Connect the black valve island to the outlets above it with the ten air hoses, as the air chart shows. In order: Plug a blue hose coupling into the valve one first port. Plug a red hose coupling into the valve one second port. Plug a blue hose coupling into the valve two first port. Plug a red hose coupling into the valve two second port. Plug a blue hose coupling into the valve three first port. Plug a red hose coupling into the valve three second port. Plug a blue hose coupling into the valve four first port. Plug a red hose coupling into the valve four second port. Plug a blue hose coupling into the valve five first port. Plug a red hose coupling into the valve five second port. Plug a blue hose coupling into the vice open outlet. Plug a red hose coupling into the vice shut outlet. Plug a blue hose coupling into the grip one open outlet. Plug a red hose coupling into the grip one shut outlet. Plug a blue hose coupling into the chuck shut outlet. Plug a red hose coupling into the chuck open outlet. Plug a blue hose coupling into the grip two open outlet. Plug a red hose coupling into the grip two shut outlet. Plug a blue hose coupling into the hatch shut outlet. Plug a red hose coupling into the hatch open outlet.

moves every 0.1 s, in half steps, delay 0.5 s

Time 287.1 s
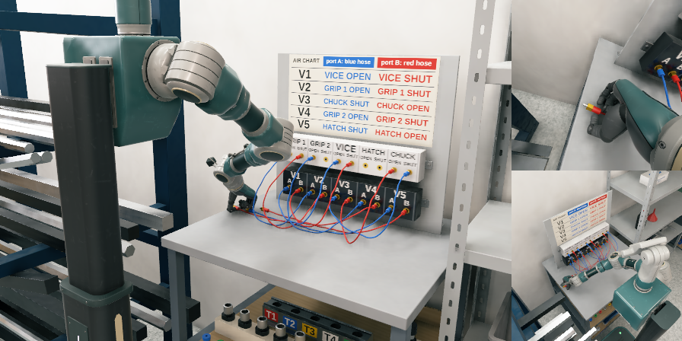C515 R485638647480596521572500569010t517529607i517565608m507544574r490541566l479539560e511558553

Rt501503497i501496497m500500498r500500498l500501498
Rt501508495i502493495m500500497r500500497l501500497
Rt501510495i502491495m500500497r500500497l501501497
Rt501509496i502491496m500500497r500500497l501501497
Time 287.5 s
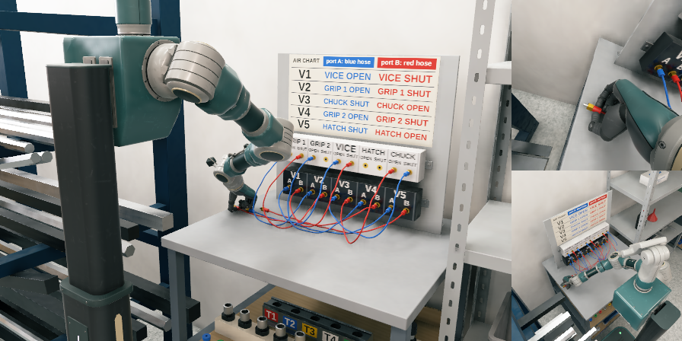C515 R485638647480596521572500569003t517533607i518559608m507544574r490541566l479539560e511558553

Rt501509496i501490496m500500497r500500497
Rt501510496m500500497r500500497l500500498
R497504497m500500497r500500497l500500498
Ri502490495m500500497l500500498
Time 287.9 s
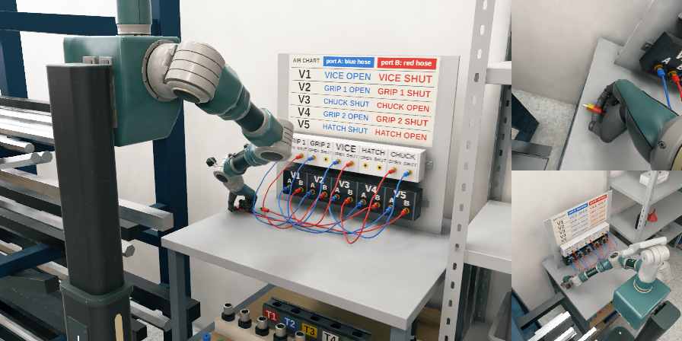C515 R485638647480596521572500569001t518534605i519557607m507544572r490541564l479539558e511558553

Rm500500497r500501497l500501498
hold
R497498497t502513494i502488493m500501498l500501498
R497484497m500501498r499501499
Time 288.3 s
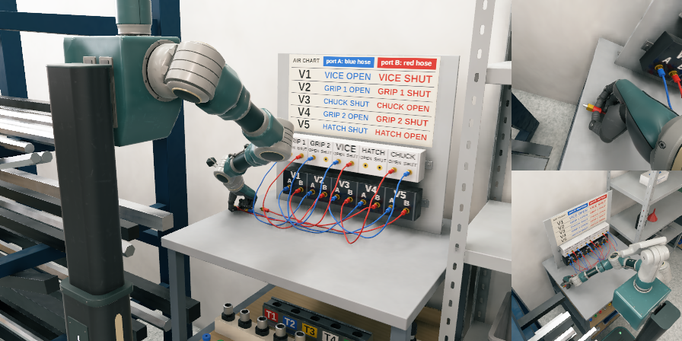C515 R485638647480596521572500569000t518535605i519556607m507544568r490541560l479540555e511558553

R499464498500504500500t501512494l500501499
R500444500500510500500t501508496i502492495r500501499
R502428499500520502500t500505498i501494497r500501499e518468509
R505418495498528501500t500506497i501493496e518464511
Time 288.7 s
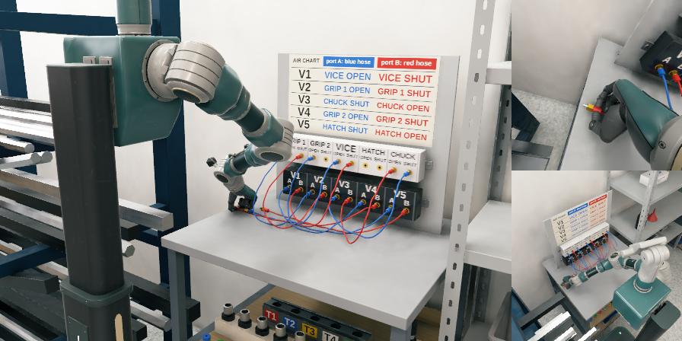C515 R485638647479596521572500569000t518535606i520556607m507544565r490541557l479541552e511558552

R510412494497534503500t501508496i502491495e516466510
R515414489497536503500t501510495i502490494e515470508
R520418487497536503500t501511494i502489493e513470507
R525426482497536503500t502513493i502488492e511474505
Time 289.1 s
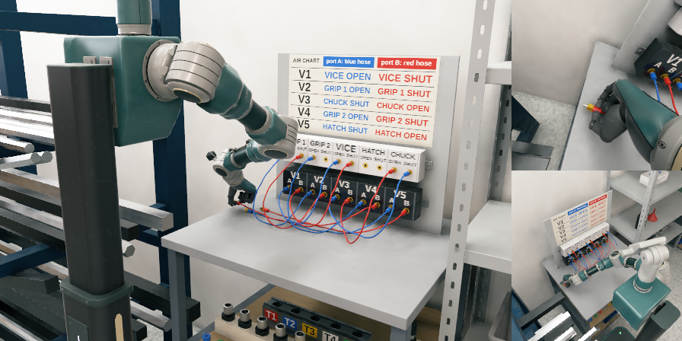C515 R485632647480596522575500567000t518535606i519556608m507545563r490542556l478542551e514555552

R530430479497536503500i503487492e514476502
R536438474497536503500e515478500
R538442473497536503500
R543448468497538503500
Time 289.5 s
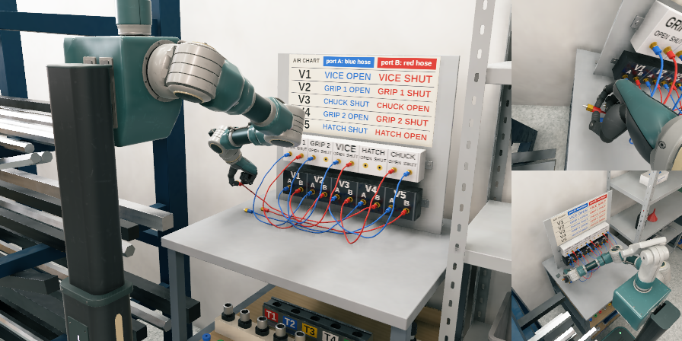C515 R487613646483595525588503547001t518535606i519556608m507545563r490543556l478542551e518548554

R546454464497538503500
R549460463495536503500
R553466462495536503500e522486485
R557474461497536503500e523490481
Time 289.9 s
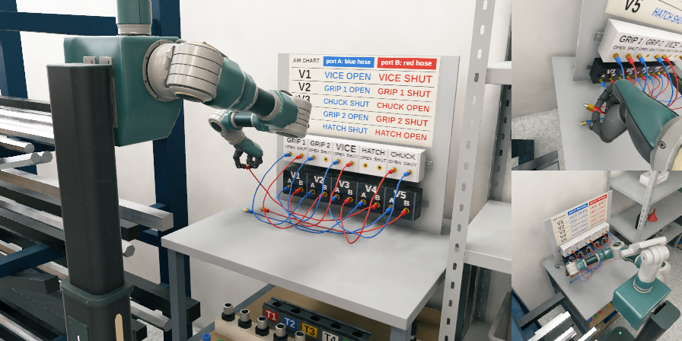C515 R494598641487595528597506522000t518535606i519556608m507545563r490543556l478542551e522543554

R560480460497536503500t501512494i503488492e524492477
R562486458497536503500t501511495i502489493
R569492458497536503500t500506498i501493496m500500499
R572502459497536503500t500505498i500494496
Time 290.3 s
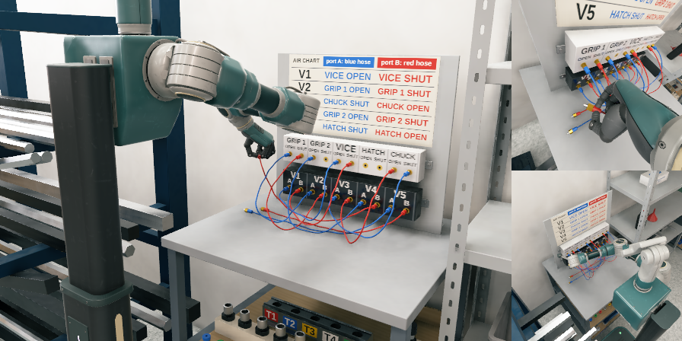C515 R505588634492596528599510495000t518535606i519556608m507545563r490543556l478542551e526540551

R576510462497534503500
R580520469498530501500e517502475
R575526482498524501500e513496483
R560528499e503500497
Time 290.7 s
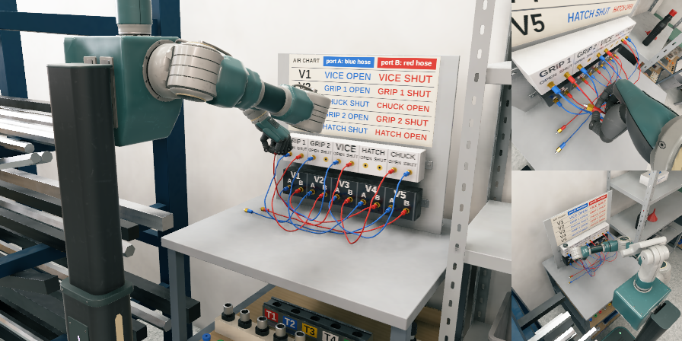C515 R519584625497596528594512468000t518535606i520556608m507545563r490543556l478542551e532538545

R541520508t501507497i501493496m500500501
R517510506500500498500t501506497
hold
R496498499i501494496
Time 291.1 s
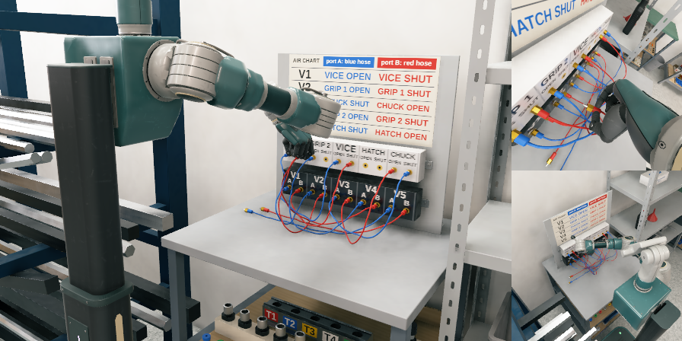C515 R536586617501596527583514445001t517534606i519556608m507545562r490543556l478542551e536540539

Rt501506498
hold
hold
R509498515
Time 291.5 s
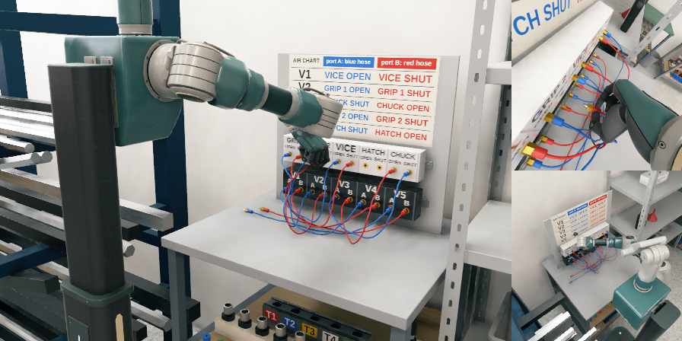C515 R546591617502597526579514441001t518534606i519556608m507545563r490543556l478542551e537540538

R519498530500502500500
R524498537500504500500
R522498535i501493496
R515496522
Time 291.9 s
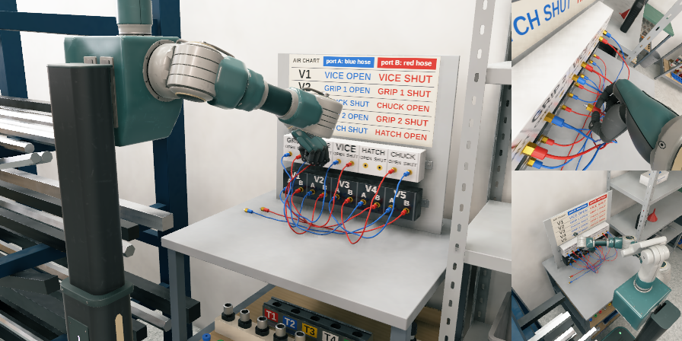C515 R546591617502597526580514441001t518534606i519556608m507545563r490543556l478542551e537540538

R508496510t500506497i501494496
R503498505
R500498506
R502498509
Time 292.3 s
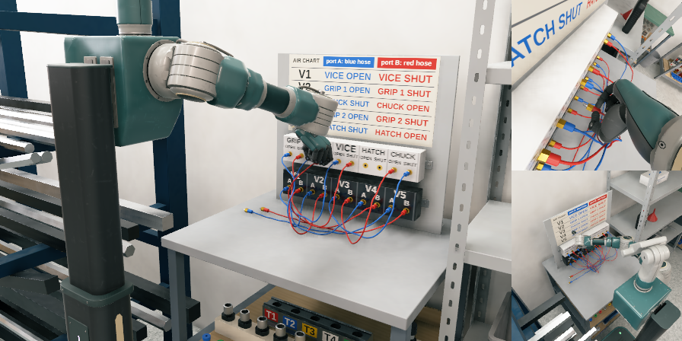C515 R550591623502597526579514440001t518534606i519556608m507545563r490543556l478542551e534539543

R502498507
R502498507i502493496
R502498507t502508497i502492495
Rt502509496i502490494
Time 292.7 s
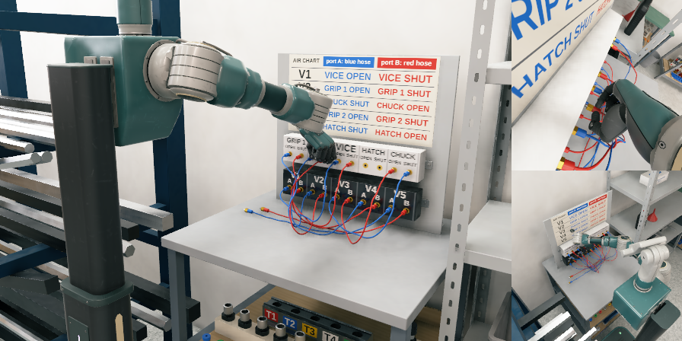C515 R553591626502597526578514440001t518534606i519556608m507545563r490543556l478542551e532537546

Rt502510495i501489493
Rt503512494i502488492
Rt503513493i503487491
hold
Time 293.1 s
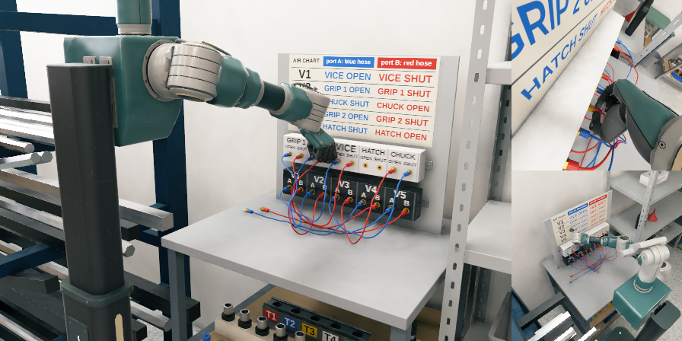C515 R554590628502597526578514440001t517534606i519556608m507545563r490543556l478542551e531537548

hold
R501500502t504519489i504482486
R503500505t504522487i505479484
R504498507
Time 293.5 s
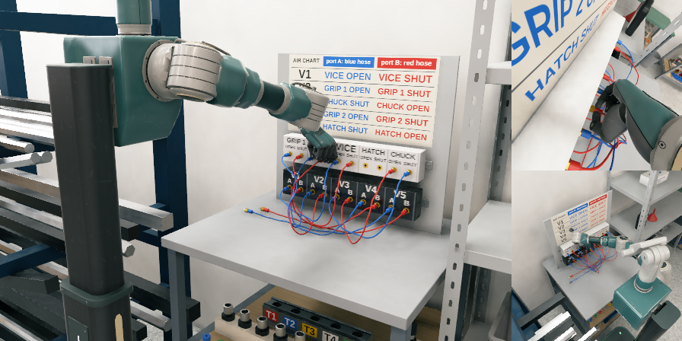C515 R554590628502597526578514440001t516535606i519556608m507545563r490543556l478542551e530537548

R506498510t505523486i505478483
R505498512
R507498512
R507498514
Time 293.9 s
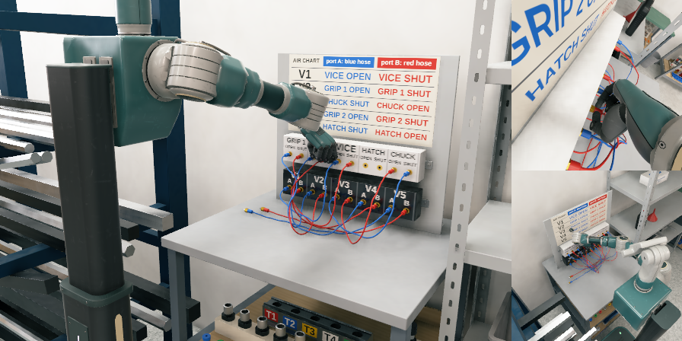C515 R554591628502597526579514440001t516535606i519556608m507545563r490543556l478542551e530537548

R507498514
hold
hold
R502496507
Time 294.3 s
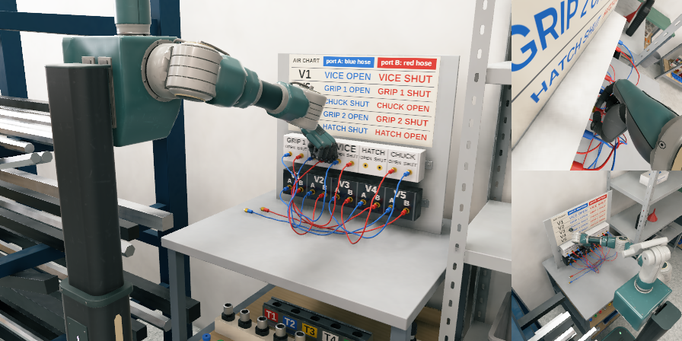C515 R554591629502597526578514440000t515536606i518557609m507545563r490543556l478542551e529537549

hold
hold
R499496504t503512494i502488493
R498496501t500499500i500499500
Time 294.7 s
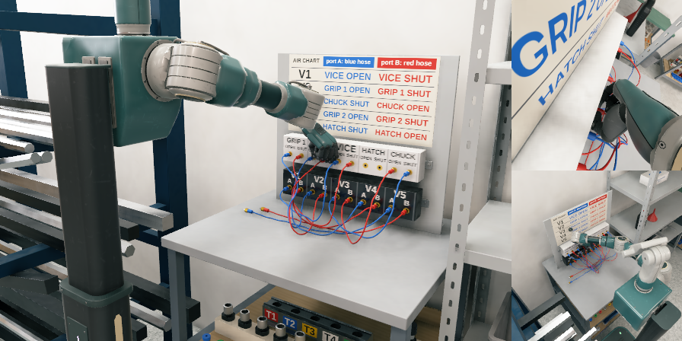C515 R555591630502597526578514439000t514536606i518557609m507545563r490543556l478542551e528536551

R496496499i499501500
R494498499500500500500t499498500i498501500
R491500494t500498500i499502499
R490498491t500497501i499503499
R490498491t501494500i499509499m500499504r500499504l500498503
R492494492t502495500i499507499m500499506l500499503
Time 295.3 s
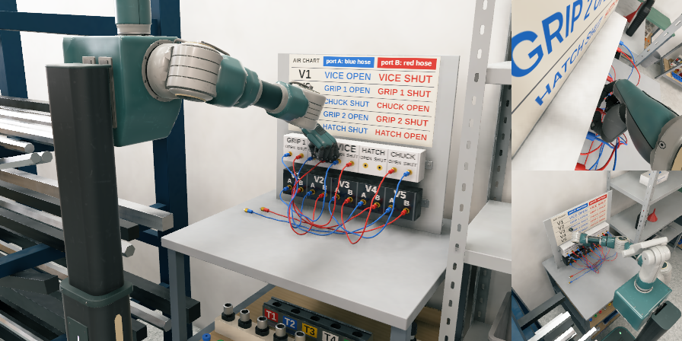C515 R555590630503597526578514439001t515535606i520557609m507545563r490543556l478542551e529536550

R488480491t502497500i499506500m500500506r500498507l501498505e509486496
R481462487t502499500m499500506l500500503e515480491
R460446486500492500500i500501500m499499505r500501503l500500503
R438438490500484498500i500499500r500500502l500500502
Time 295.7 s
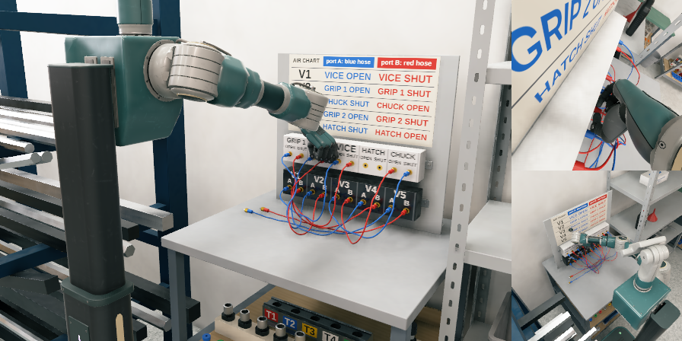C515 R554590629503597526578514439005t514532606i518560608m507545563r490543556l478542551e530537549

R422442499500476498500i500498500m500500502r500500502
R414452507500468498500r500499502l501500501
R412466513500464498500l501500501
R416478516503464497500
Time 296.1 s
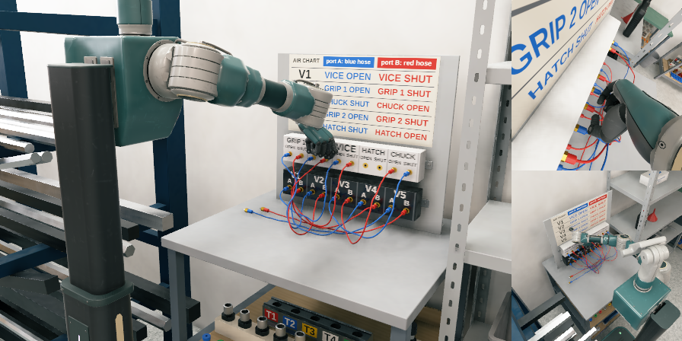C515 R551585627503597526579514440012t517528606i517567608m506544571r490541563l478540556e532535547

R417488518503464497500l500499501e490494514
R418494520502464499500e487494517
R420500523502462499500e485500517
R422508523501462496500e483502518
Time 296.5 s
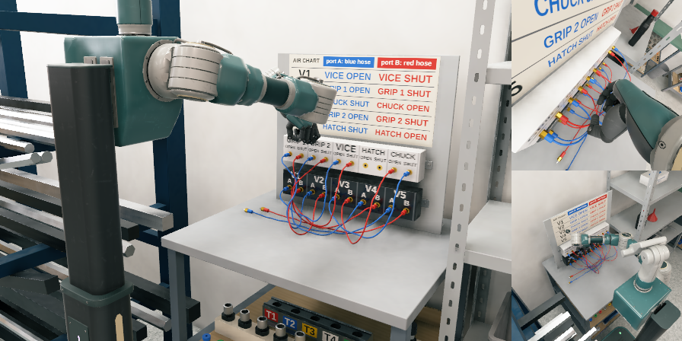C515 R535573627499596527589513457012t517528606i517566608m506543574r490541565l478540558e534532545

R426514522501464496500
R428518525503464497500
R430528523502464499500
R434536524502464499500
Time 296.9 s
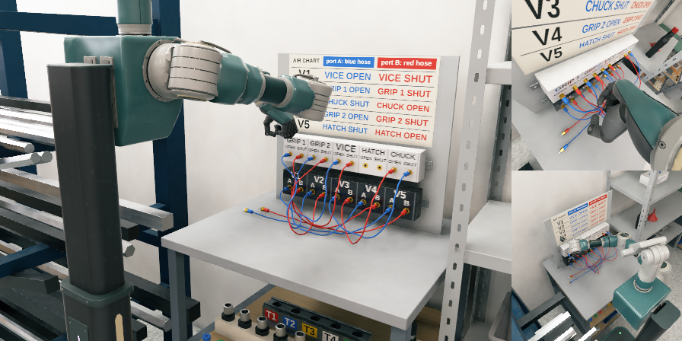C515 R517571631494596528598511483012t517528606i517566608m506543574r490540566l478539559e532531548

R442544524503464497500e483514510
R450552524505464497500e486516507
R462562521505464497500e490524499
R473572518503464497500e493530494
